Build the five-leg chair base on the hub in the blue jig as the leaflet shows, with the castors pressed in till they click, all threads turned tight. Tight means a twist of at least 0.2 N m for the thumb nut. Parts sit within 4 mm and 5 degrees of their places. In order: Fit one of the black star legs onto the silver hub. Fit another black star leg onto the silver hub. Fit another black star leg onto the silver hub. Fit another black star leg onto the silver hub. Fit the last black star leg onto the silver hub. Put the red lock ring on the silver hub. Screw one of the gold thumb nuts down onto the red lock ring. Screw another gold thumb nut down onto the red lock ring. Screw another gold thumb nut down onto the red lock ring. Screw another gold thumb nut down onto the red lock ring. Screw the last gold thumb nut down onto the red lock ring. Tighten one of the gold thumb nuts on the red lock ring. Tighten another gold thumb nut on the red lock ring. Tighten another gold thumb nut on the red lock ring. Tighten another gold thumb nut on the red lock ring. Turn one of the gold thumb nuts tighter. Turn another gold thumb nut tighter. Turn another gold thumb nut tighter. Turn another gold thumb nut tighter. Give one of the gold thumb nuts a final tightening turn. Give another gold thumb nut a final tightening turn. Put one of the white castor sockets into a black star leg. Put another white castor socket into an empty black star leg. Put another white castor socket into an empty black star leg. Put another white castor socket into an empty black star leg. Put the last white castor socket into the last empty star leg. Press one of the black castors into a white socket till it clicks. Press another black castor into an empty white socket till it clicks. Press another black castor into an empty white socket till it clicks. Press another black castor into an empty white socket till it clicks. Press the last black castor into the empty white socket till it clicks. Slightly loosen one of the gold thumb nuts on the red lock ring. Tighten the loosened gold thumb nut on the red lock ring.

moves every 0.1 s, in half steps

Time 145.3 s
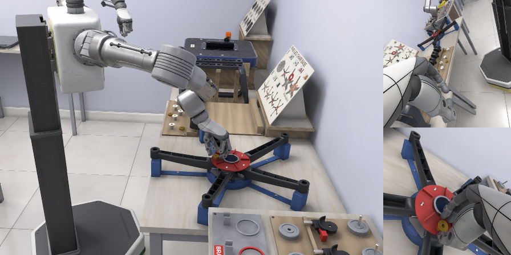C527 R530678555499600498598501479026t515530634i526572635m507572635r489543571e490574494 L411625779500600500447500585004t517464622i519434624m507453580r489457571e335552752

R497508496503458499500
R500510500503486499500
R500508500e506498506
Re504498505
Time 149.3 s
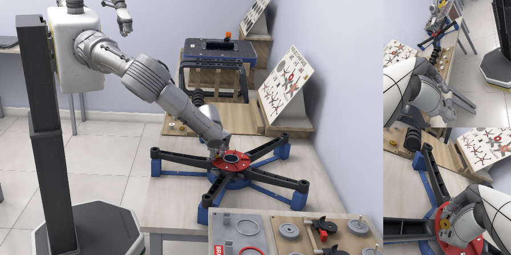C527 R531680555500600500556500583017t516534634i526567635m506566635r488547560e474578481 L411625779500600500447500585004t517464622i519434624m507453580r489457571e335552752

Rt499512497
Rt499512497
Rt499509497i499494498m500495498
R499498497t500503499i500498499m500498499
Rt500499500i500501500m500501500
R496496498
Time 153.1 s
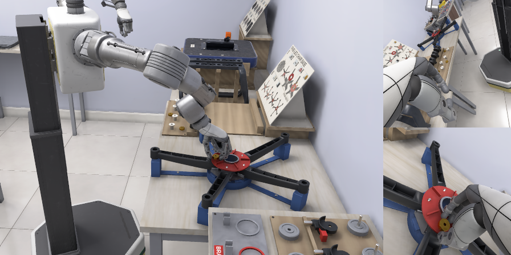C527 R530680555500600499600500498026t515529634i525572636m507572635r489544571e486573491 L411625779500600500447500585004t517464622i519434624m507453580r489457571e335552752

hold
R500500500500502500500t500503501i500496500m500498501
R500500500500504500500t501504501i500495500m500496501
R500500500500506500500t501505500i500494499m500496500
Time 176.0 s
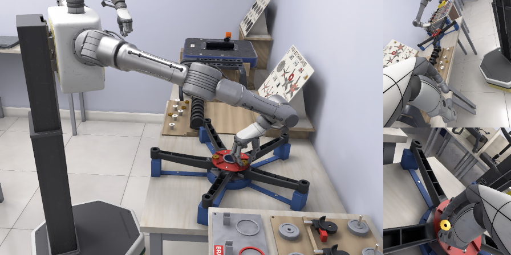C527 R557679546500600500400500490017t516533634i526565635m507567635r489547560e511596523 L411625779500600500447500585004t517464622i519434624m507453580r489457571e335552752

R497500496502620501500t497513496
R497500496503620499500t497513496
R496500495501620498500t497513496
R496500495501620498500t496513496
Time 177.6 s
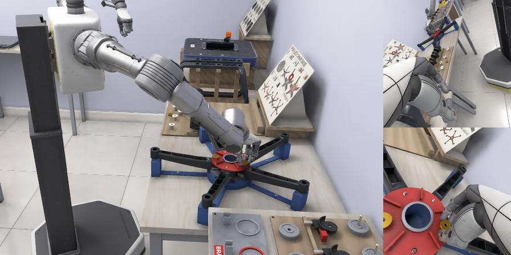C527 R556679546500600501573499569018t516533634i526566635m507568636r489547560e482580487 L411625779500600500447500585004t517464622i519434624m507453580r489457571e335552752

R496498498t499503499i500498499m500498499
R497496496t500499500i500500499m500500499
R497494496i500501500m500500499
R499492497498496499500t500499500m500500499
R499488497498474499500t500499500i499500500m500501500
R499484497500446500500t500498500i500501500m500501500
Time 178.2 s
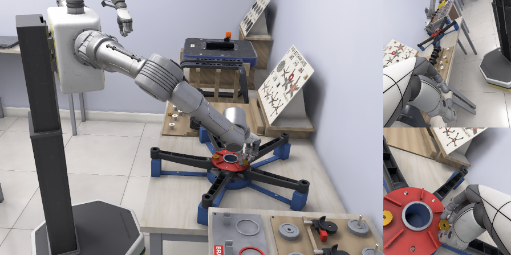C527 R556678545501600500567500575021t516532634i526568635m507570635r489547560e481580486 L411625779500600500447500585004t517464622i519434624m507453580r489457571e335552752

R499490497500418500500i500501499e517542511
R501496498500398500500i500502500m500501500r500499501e540550531
R504498502502388501500t500499500i500502500m500501500r500498505
R502500501501388503500i500502501r500499506
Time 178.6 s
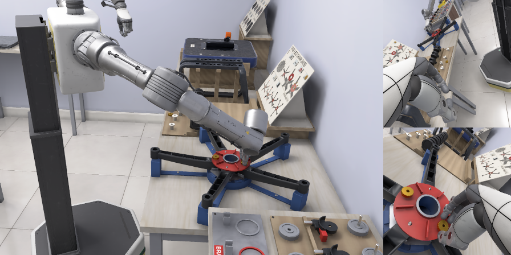C527 R556677545501600500502500600024t515530634i526570635m507571635r489545562e488590491 L411625779500600500447500585004t517464622i519434624m507453580r489457571e335553752

R500498500499388502500t500499500r500499506
R499498502497386501500i500501500r500499506
R499496502497388501500
R499496502496388503500r500499503
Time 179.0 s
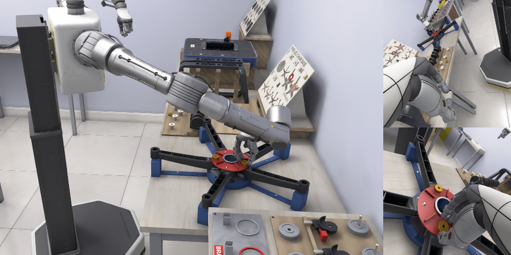C527 R557677545501600502428499569026t515530634i526572635m507572635r489544570e502598508 L411625779500600500447500585004t517464622i519434624m507453580r489457571e335553752

R501496503496388500500
R501498503496386500500
R499496502496386500500e537472561
R499496502496386500500
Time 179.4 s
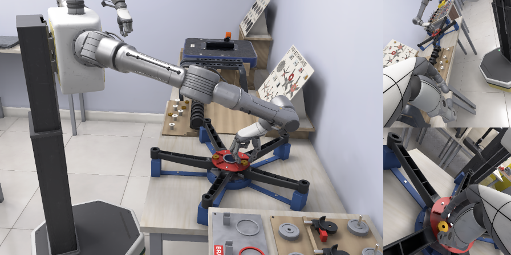C527 R557677546500600502400500492026t515530634i526572635m507572635r489543571e511595521 L411625779500600500447500585004t517464622i519434624m507453580r489457571e335552752

R500496500496388500500
R500498500496388500500
R500496500498388499500
R498496499498386499500
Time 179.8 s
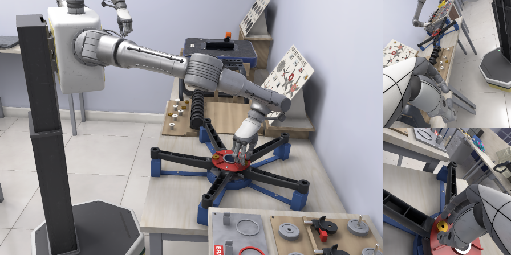C527 R557677546499600501431500428026t515530634i526572635m507572635r489543571e512586523 L411625779500600500447500585004t517464622i519434624m507453580r489457571e335552752

R498498499498386499500
R498498499498388499500
R498498499498388499500e478456465
R498498499501390498500
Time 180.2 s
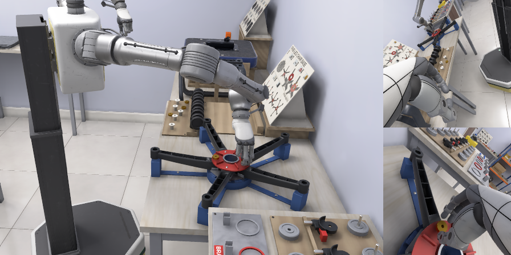C527 R556677546499600499518500402026t515530634i526572635m507572635r489543571e508577516 L411625779500600500447500585004t517464622i519434624m507453580r489457571e335552752

R498498499501404498500
R496496498501422498500
R498498499501440498500
R498498499501456498500
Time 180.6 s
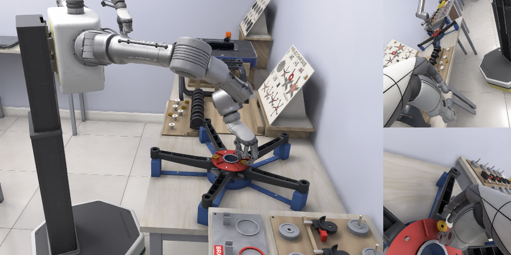C527 R556677546500600499571500430026t515530634i526572635m507572635r489543571e502572507 L411625779500600500447500585004t517464622i519434624m507453580r489457571e335552752

R499498497501476498500
hold
hold
hold
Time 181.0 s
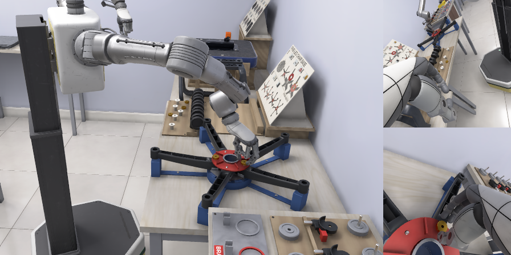C527 R556677546500600499578499438026t515530634i526572635m507572635r489543571e500571505 L411625779500600500447500585004t517464622i519434624m507453580r489457571e335552752

hold
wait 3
R497500496500484500500
R497500496500466500500
R496498498500448500500
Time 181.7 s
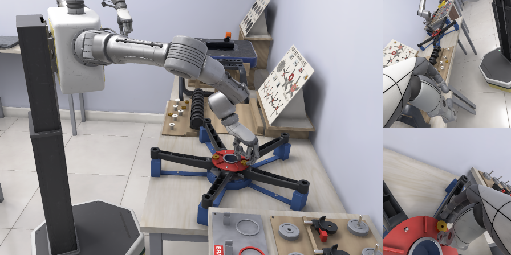C527 R556677545500600499585500448026t515530634i526572635m507572635r489543571e498570503 L411625779500600500447500585004t517464622i519434624m507453580r489457571e335552752

R496498498502432501500e467478468
R499498497502412501500
R497500496502398501500
R496502498503410499500
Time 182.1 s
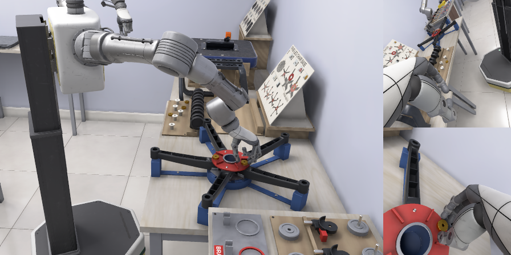C527 R556677545499600499600501507026t515530634i526572635m507572635r489543571e491566496 L411625779500600500447500585004t517464622i519434624m507453580r489457571e335552752

R498504499503430499500e502476508
R504504497503458499500
R504508497504484497500
R498510499
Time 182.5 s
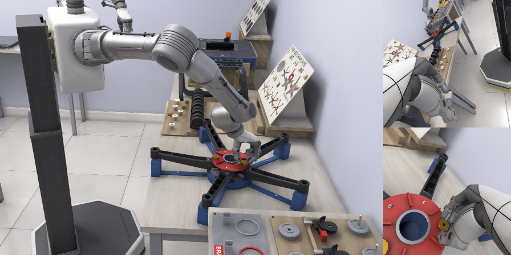C527 R556679545500600499592500540026t515530634i526572635m507572635r489543571e492563498 L411625779500600500447500585004t517464622i519434624m507453580r489457571e335552752

hold
hold
Rt500498501
hold
Rt500501501i500497500m500496500
